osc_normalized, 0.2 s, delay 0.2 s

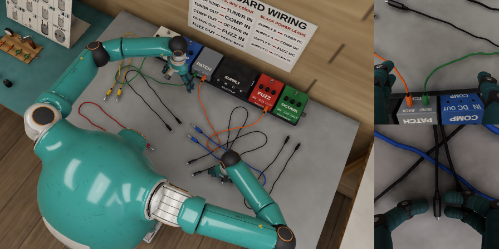R 278 -337 824, 2 -2 -100, 32 -95 3, 19, tips 0 -19 129, 12 17 131, -12 17 131. L 527 30 935, 1 1 -100, 12 99 1, 126, tips 0 73 146, 12 -72 147, -12 -72 147. Base. Camera -99 -321 2087, 37 17 -91, 49 -87 4

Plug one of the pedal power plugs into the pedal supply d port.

[-0.001, -0.002, 0.096, 0.000, 0.000, 0.000, 0.62, 0.000, 0.000, 0.000, 0.000, 0.000, 0.000, 0.000, 0.000, 0.000, 0.000, 0.000, 0.000, 0.000, 0.000, 0.000, -0.72, 0.000, -0.068, 0.000, 0.000, 0.066, 0.000, 0.000, 0.065, 0.000, 0.000, 0.000, 0.000]
